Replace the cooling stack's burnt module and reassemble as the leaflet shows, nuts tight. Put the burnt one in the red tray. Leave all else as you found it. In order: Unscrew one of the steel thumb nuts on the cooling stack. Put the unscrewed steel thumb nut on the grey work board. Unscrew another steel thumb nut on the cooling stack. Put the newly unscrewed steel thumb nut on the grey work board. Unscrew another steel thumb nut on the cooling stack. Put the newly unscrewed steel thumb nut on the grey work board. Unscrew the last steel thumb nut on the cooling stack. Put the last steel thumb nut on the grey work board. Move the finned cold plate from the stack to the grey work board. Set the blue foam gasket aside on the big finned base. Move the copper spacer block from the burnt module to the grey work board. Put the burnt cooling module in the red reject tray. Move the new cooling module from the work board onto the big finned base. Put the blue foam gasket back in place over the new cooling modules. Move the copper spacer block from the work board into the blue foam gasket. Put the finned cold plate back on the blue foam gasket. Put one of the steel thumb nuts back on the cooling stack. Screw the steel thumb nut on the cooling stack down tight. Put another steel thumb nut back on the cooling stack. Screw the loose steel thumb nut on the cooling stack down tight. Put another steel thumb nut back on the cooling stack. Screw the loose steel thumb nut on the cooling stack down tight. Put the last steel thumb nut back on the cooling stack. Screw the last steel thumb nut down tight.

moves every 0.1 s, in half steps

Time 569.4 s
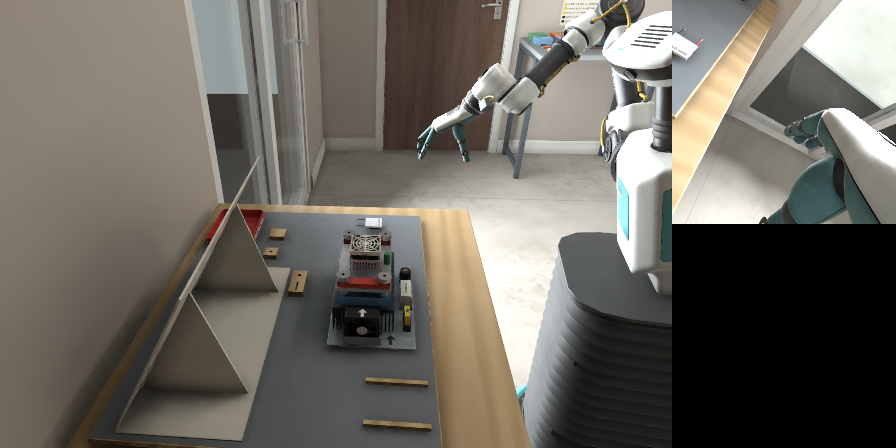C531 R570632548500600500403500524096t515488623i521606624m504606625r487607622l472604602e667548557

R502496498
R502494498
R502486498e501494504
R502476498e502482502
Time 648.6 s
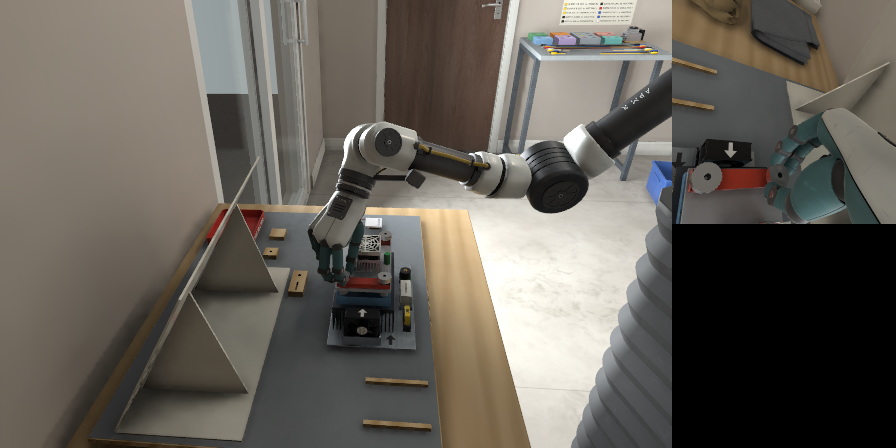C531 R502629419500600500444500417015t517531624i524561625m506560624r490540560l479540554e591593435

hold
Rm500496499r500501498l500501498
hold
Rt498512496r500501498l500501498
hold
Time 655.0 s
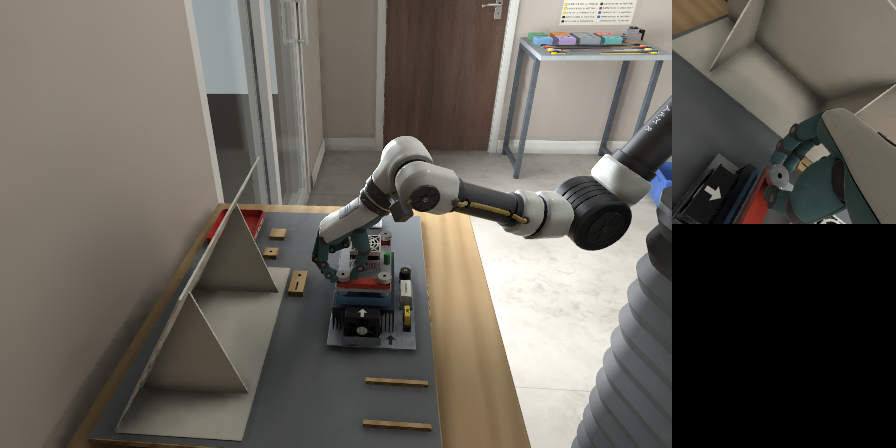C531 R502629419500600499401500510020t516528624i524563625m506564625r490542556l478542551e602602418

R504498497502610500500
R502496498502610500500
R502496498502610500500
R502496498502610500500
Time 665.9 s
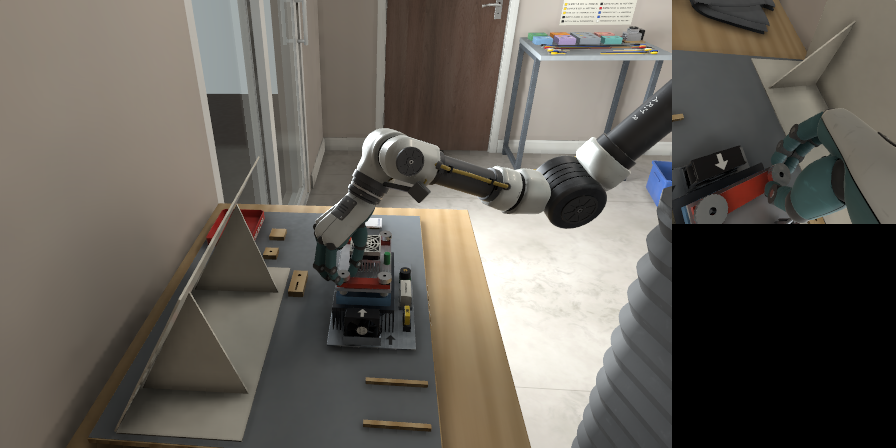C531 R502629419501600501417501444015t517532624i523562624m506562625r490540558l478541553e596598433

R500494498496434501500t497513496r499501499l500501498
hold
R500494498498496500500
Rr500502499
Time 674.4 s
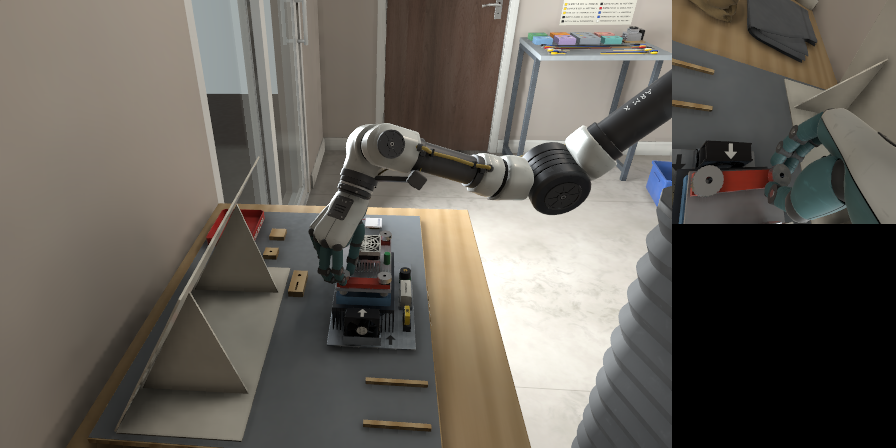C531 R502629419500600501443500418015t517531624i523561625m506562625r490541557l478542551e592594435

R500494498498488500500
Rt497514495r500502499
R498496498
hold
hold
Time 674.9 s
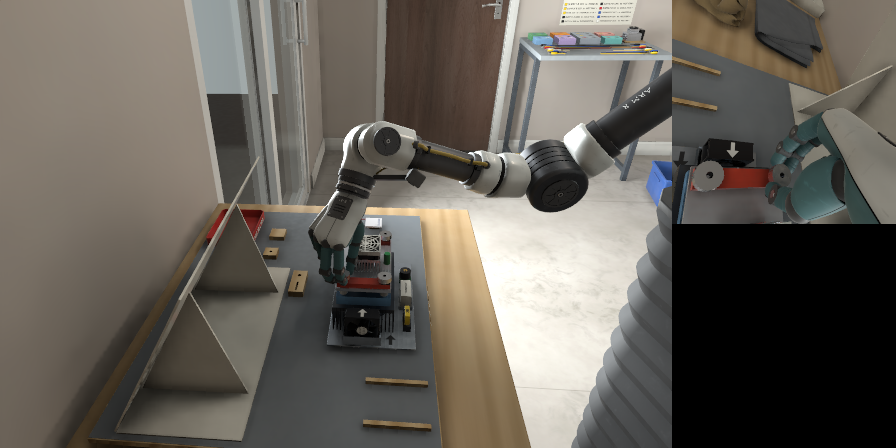C531 R502629419500600500445500417015t516531624i523561625m506562625r490543556l478542551e591593435

R502496498500500500500
hold
hold
hold
R502496498
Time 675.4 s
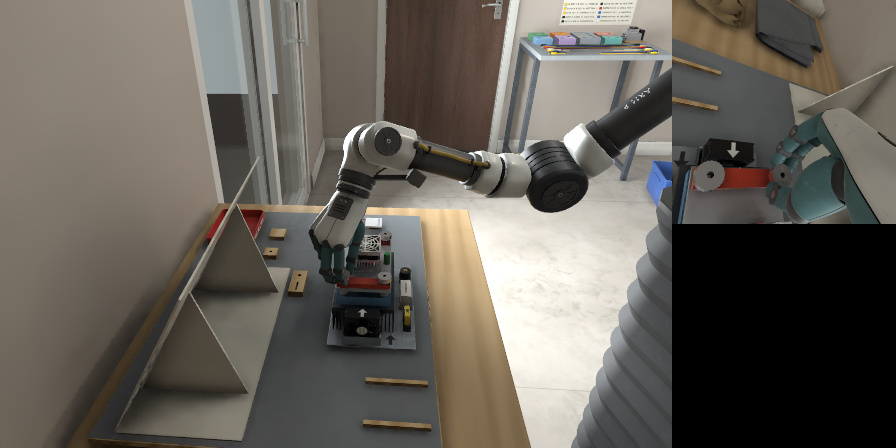C531 R502629419500600500445500416015t515532624i523561625m506562625r490543556l478542551e591593435

hold
hold
hold
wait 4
R500496498500502500500t499511497i500497499m500495498
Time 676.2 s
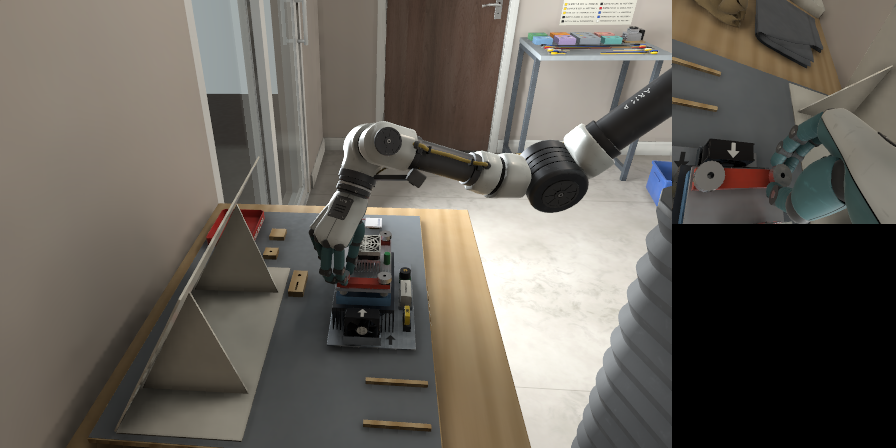C531 R502629418500600500445500417015t515532624i523561625m506562625r490543556l478542551e591593435

R498496498500512500500t499504499i500499500m500498500
R498496498500546500500t500499500i500501500m500501500
R498496498502584500500t500498500i500503500m500503500
R502498498502604500500
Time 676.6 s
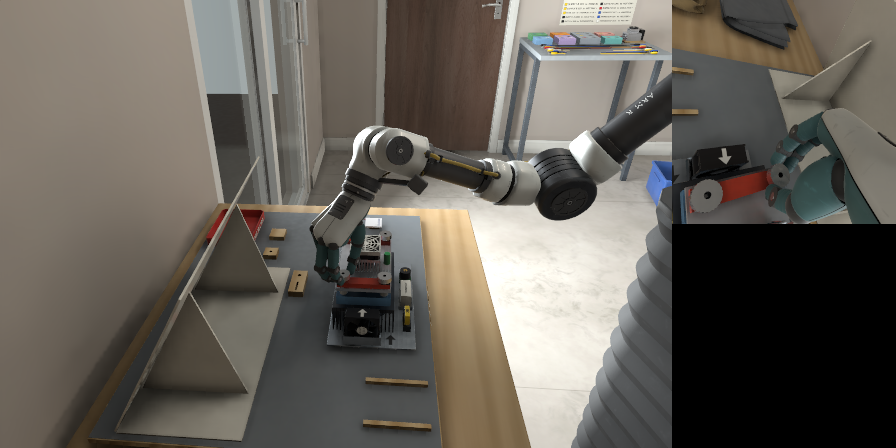C531 R502629419501600500422501437019t515529624i524563625m506564625r490543556l478542551e596597433

R504496497500610502500
R504496497500608502500
R502496498502610500500
R502498498502608500500
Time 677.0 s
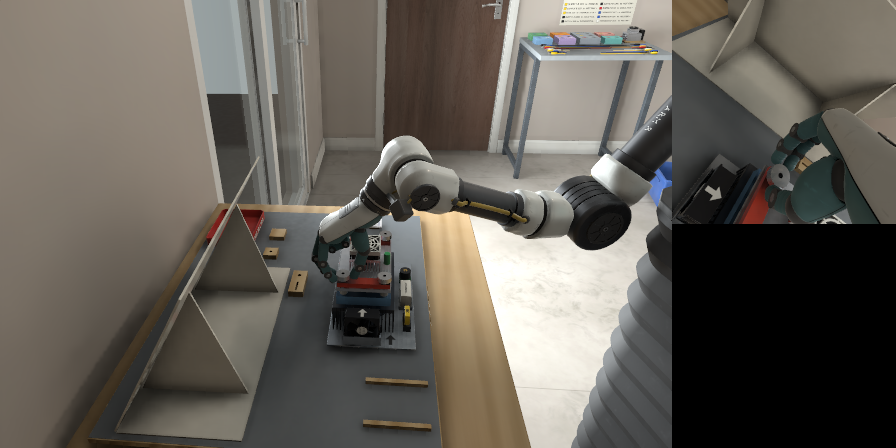C531 R502629419501600499401501510021t515528624i524564625m506565625r490543556l478542551e602602418

R502498498504610499500
R502498498504610499500
R502496498502608500500
R502496498502608500500
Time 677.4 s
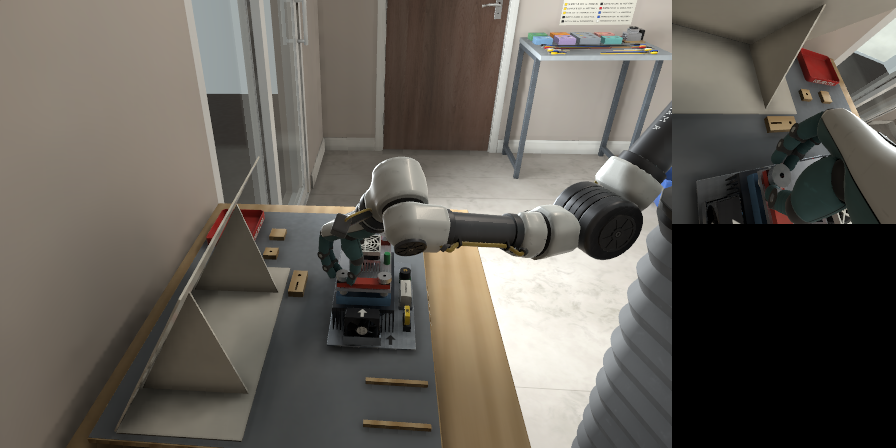C531 R502629418500600499436501577021t515529624i524564625m506565625r490543556l478542551e596596405

R504494499502602500500i500501500r500498504l501498502
R504494499504566499500
Rr500498502
R504496499502504500500r500500501l500500501
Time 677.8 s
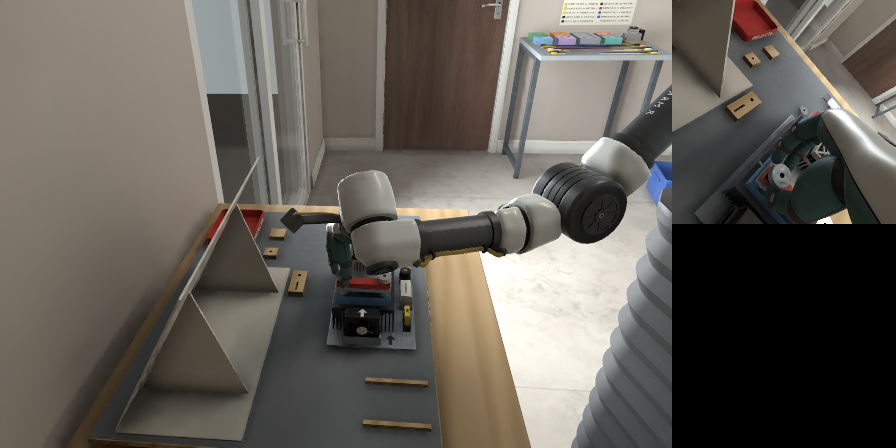C531 R501629418500600500480500598021t515529624i524565625m506565625r490541559l479540553e587587402

R504496499500500500500
hold
Rt500499500i500497500m500496500r500499507l501499506
R502496500500498500500
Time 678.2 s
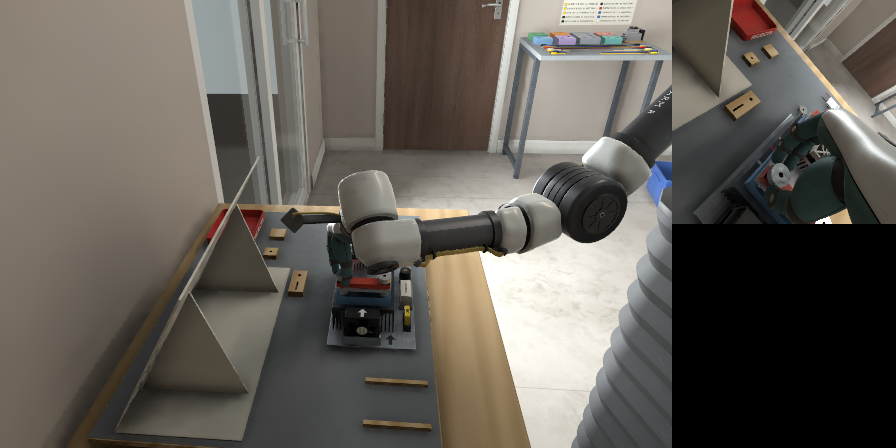C531 R502629419500600500480500598022t515528624i524565625m506565625r490541560l478540553e587587402

R502496500500496500500m500496500
R504496497500496500500m500499500l500500502
R504496497500488500500t500506499m500498499r500500499
R504498497500454500500t501511497i499497499m500496498r500500497l500500498
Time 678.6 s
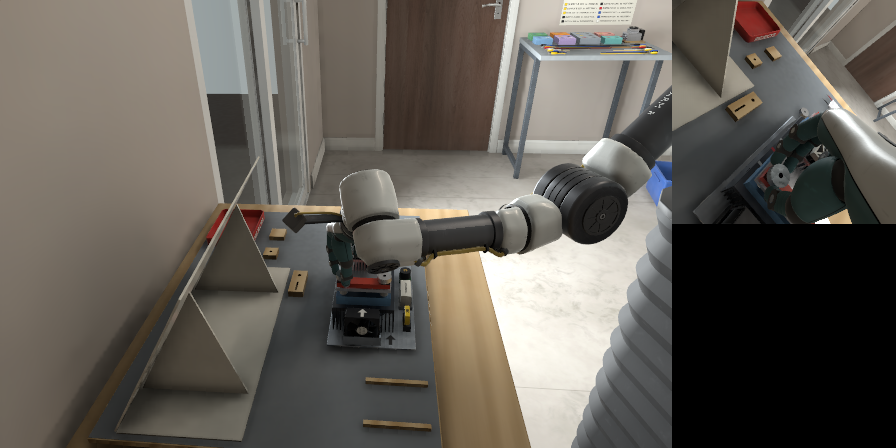C531 R502629419500600500476500597019t515528624i524562625m506562625r490540566l479539559e588588402

R504498497498416500500t500507499i500499500m500498499
R504496499498398500500t500506499i499498499m500497499r500500497l501500497
R502496500500392502500t500506499i499496499r500500497l501501497
R502498500500394502500t500508498m500495499
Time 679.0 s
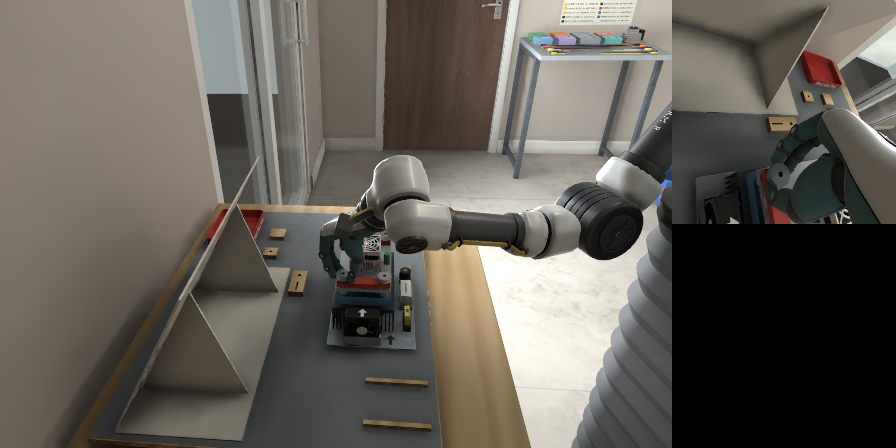C531 R502629419501600500421501561017t516530624i523563625m506562625r490540562l479539556e599599408

R502498498500394502500t500509497i499494498m500496498r500500497l500500498
R502498498500392500500t500511497m500496498r500500497l500500498
R502496498498390500500i499494498m499496498l500500498
R502496498498392500500r499501497l500501498
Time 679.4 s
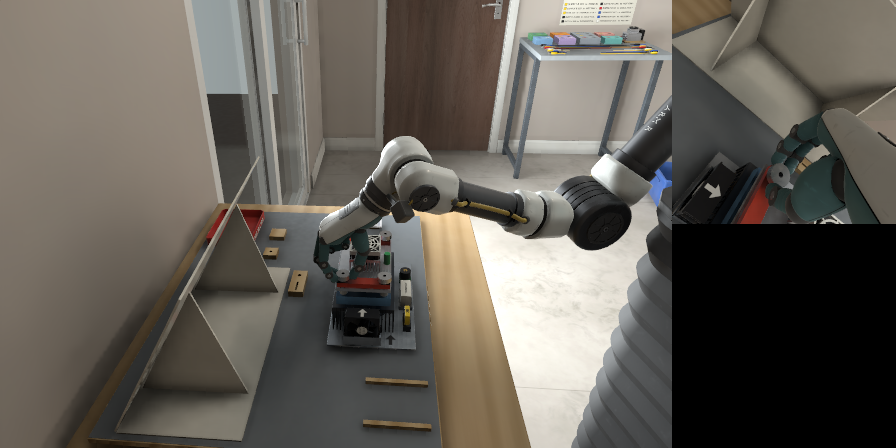C531 R502629419501600500400501499016t516531624i523562625m506561624r491540559l479540554e602602422

R502496498498392500500l500501498
R502496498498392500500t500511497
R502496498498398500500
R502496498498436500500t500512496i500493498m501495498r500502499l500501499
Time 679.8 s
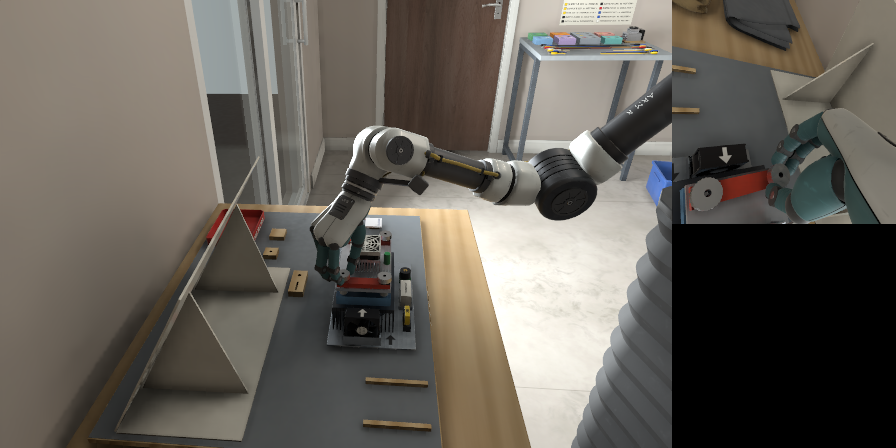C531 R502629419500600501436500423016t516531624i523562625m505560624r490541557l478541552e593595435

R502496498498474498500
hold
Rt499511497i499495499m500497499
R504496497500502500500t499506499i499497500m500499500
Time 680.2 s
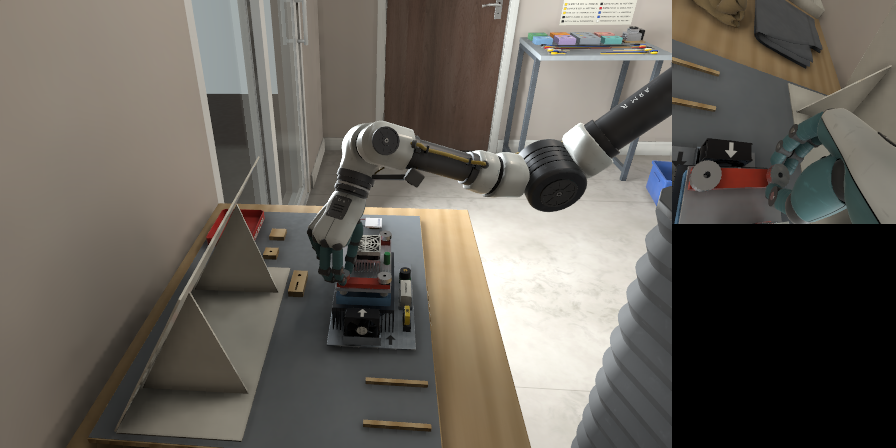C531 R502629419500600500445500416015t515530624i524561625m507560624r490543556l478542551e591593435

Rt500502500i500499500
R504496497500510500500t501499500i500501500m500501500
R502498498502546500500t501499499i500502499m500502499
R502498500502584500500t500499499
